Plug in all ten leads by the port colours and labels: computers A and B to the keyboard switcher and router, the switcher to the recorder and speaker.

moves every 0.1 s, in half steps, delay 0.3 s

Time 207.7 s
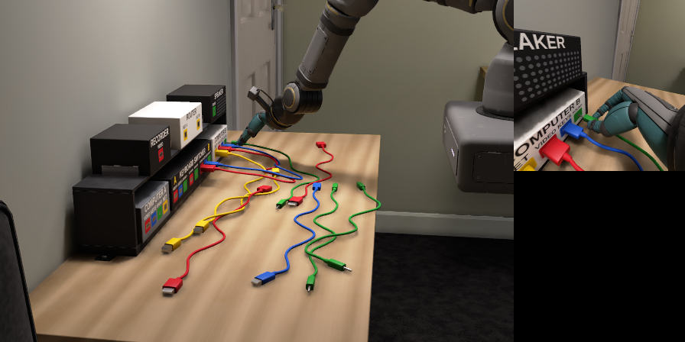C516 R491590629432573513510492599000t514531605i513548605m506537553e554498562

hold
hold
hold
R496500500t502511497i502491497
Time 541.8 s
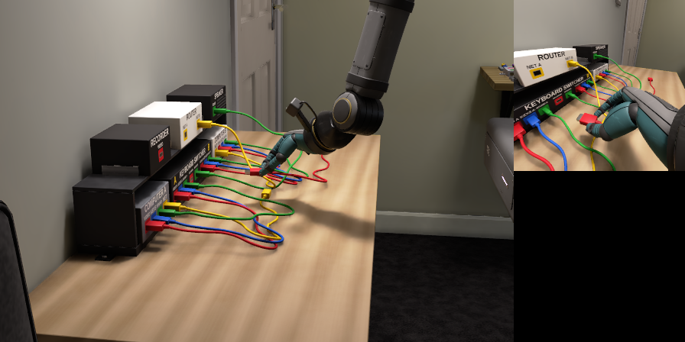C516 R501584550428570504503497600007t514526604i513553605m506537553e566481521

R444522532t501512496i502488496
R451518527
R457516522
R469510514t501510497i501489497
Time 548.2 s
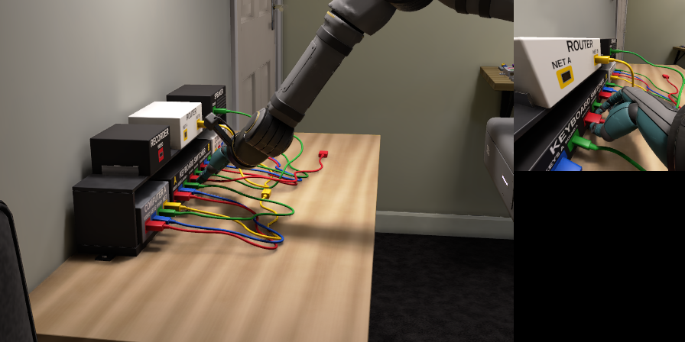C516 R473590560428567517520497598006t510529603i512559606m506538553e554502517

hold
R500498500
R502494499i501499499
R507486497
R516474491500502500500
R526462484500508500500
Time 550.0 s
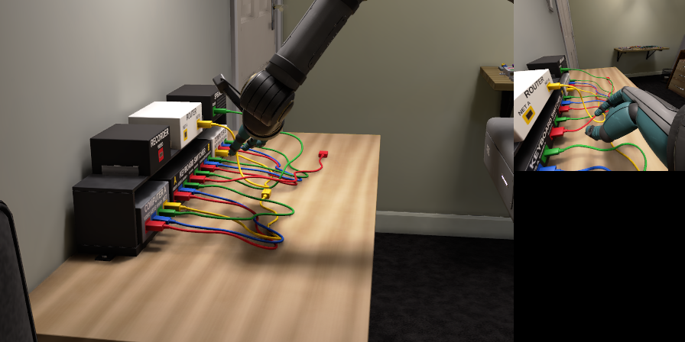C516 R493573547446568549566499575013t512522605i513557606m505537561e556487510

hold
Rm500500501
hold
hold
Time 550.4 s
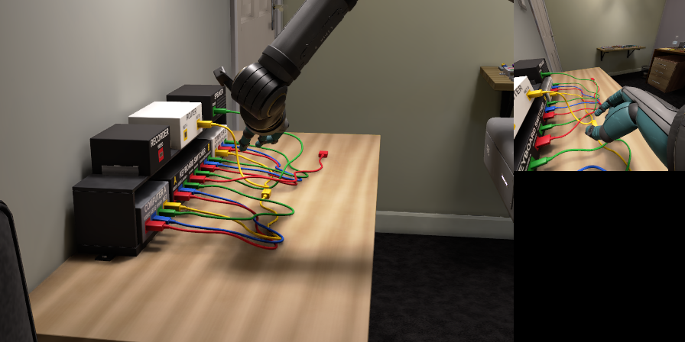C516 R498571544454569555577500564013t512522605i513557606m505537562e556486509

R502500499
R503500497 B501499500
R504500494 B502497500
R505500491 B504496500
R508500490 B505495500
R510498484 B506494500
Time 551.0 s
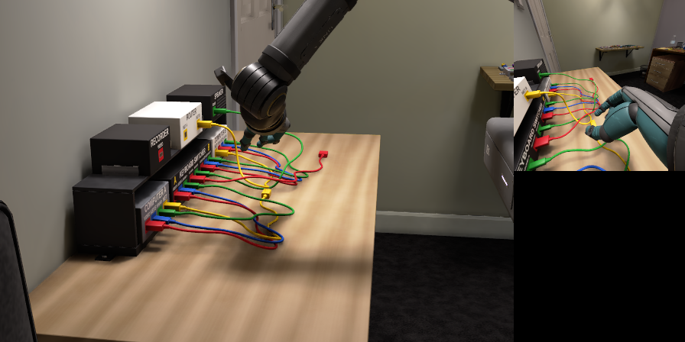C516 R498571543454569556578500563012t512522605i513557606m505537562e556486509

R511498482 B507492500
R515500480 B508491500
R514502478e502496499 B509490500
R517500475 B510490500
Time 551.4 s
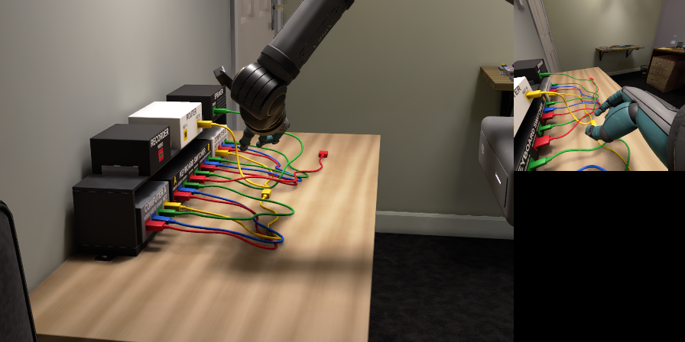C516 R498571543454569556577500563012t512522605i513557606m505537562e554485510

R518498472 B510489500
R520500471 B511489500
R521500469 B511488500
R519500469 B512488500
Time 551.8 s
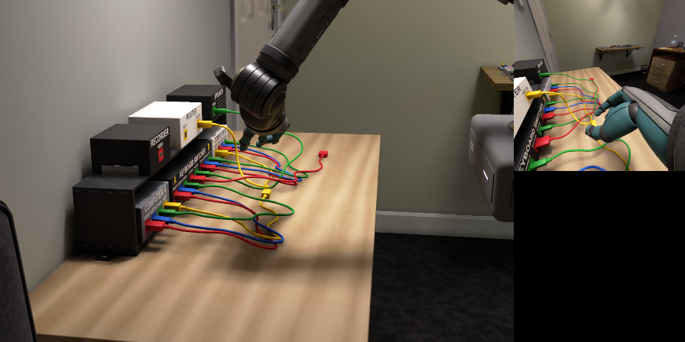C516 R498571544454569556577500563012t512522605i513557606m505537562e552484514

R521500469 B511487500
R521498469 B512487500
R521500469 B511487500
R519500469 B511488500
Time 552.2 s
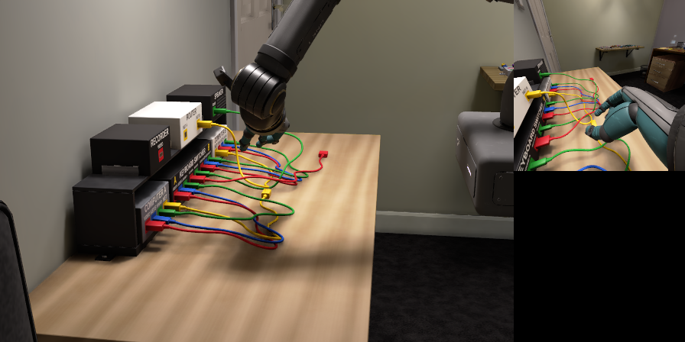C516 R498571544454569556577500563012t512522605i513557606m505537562e549482518

R517500470 B511489500
R518498472 B511489500
R517500475 B509490500
R516500477 B508491500
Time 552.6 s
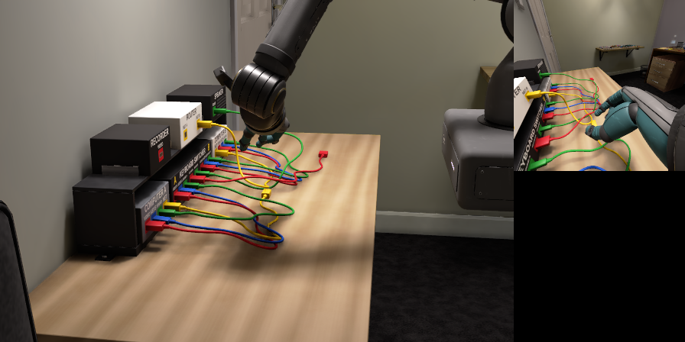C516 R498571544454569556577500563012t512522605i513557606m505537562e545481522

R516500477 B508492500
R511500482 B507492500
R510500484 B506493500
R510498489 B504495500
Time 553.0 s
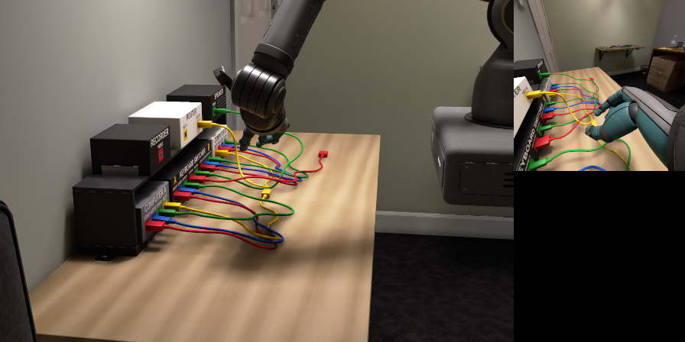C516 R498571544454569556577500563012t512522605i513557606m505537562e542480525

R507498490 B503497500
R504500494 B502498500
hold
hold
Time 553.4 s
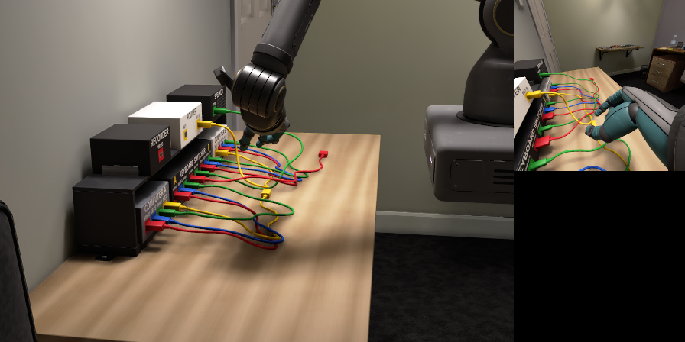C516 R498571544454569556577500563012t512522605i513557606m505537562e540479527

hold
R500500500500504500500
R501502502500510500500
R503504501498518501500
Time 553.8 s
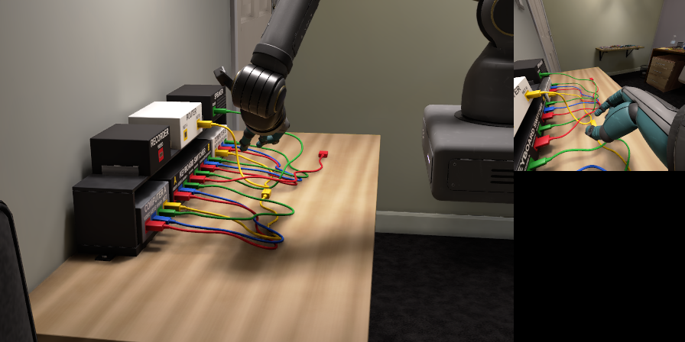C516 R498571543454569556578500563012t512522605i513557606m505537562e540479528

R504506500499526503500
R504508500497536503500
R505510502497542503500
R505510502497544503500
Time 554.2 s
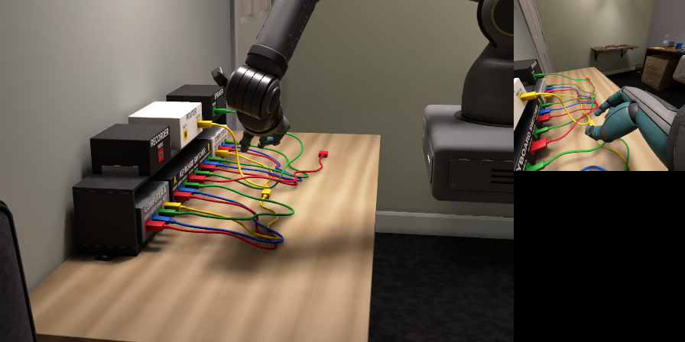C516 R498571543457569558581501559012t512522605i513557606m505537562e539480528

R505510502499544503500
R507510501499544503500
R506510504499544503500
R506510504500544504500
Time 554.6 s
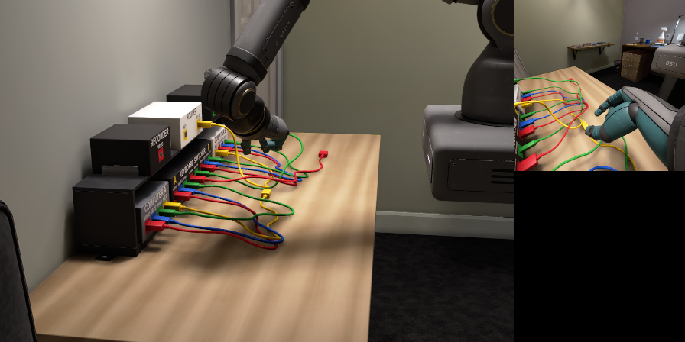C516 R500573544473569567594503534012t512522605i513557606m505537562e536485528

R506514504500542504500
R506526504499536503500
R503538503499526503500
R501536502
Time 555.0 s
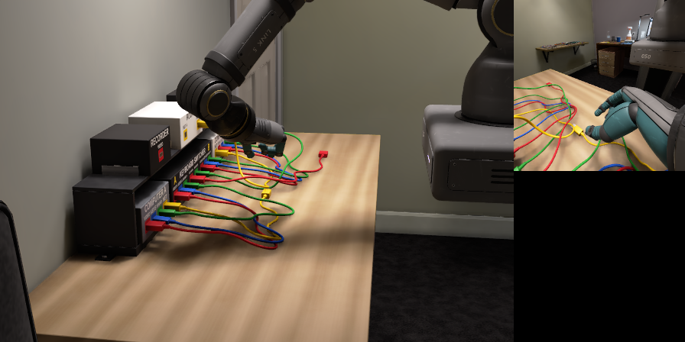C516 R501575544491569572600506507012t512522605i513557606m505537562e534491529

R500524500500506500500
R501512502
R501504502500500500500
hold
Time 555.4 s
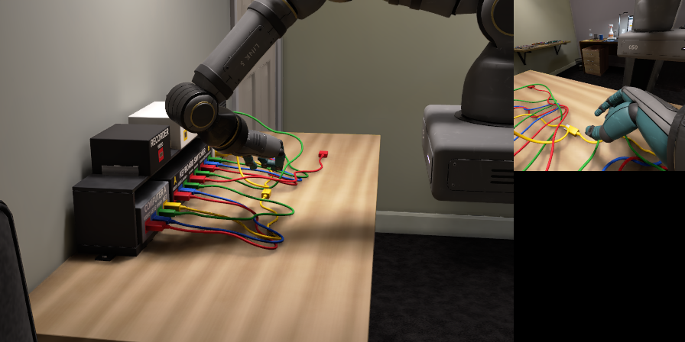C516 R502581545501569572599507492012t512522605i513557606m505537562e532498530

hold
R501504506
R499512513
R502526528500502500500
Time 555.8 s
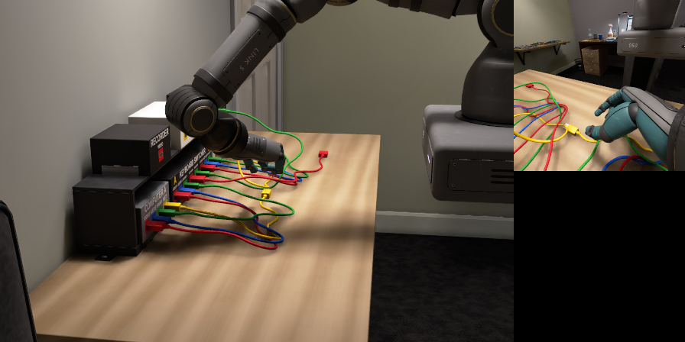C516 R502582545502569572599507491012t512522605i513557606m505537562e532499530

R502538539
R503548545
R502550543498502501500
R501546532
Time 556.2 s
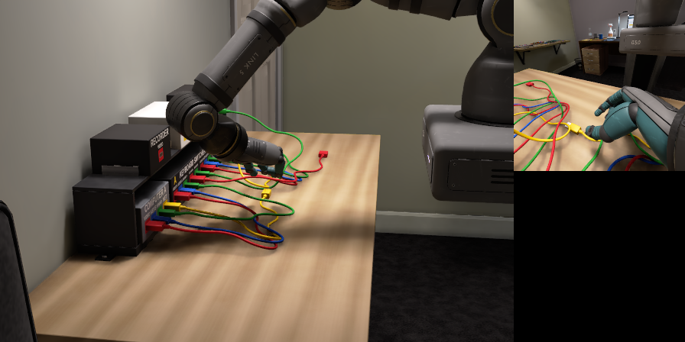C516 R502585548502569572599507491012t512522605i513557606m505537562e531501530

R500538520
R499528507
R502518504
R501508508
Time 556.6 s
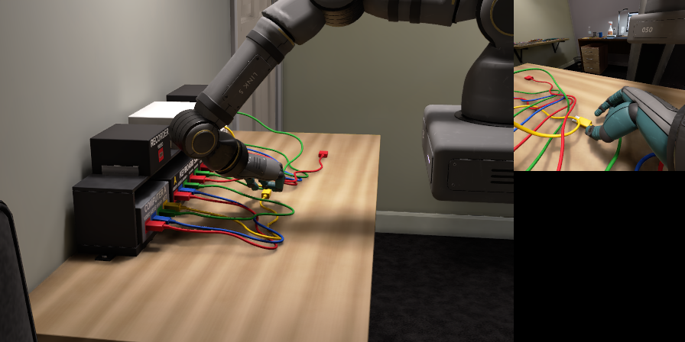C516 R503593554503570572599507489012t512522605i513557606m505537562e531508533

R504502514
R502498514
R503494512
hold
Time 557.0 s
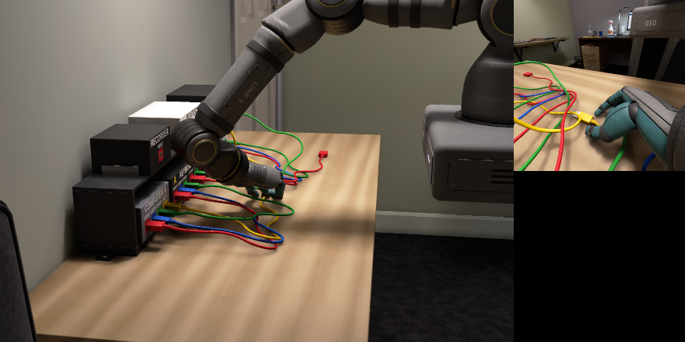C516 R503597556503570572599507490012t512522605i513557605m505537562e531511533

R502498504
R500504500
R500508500
hold
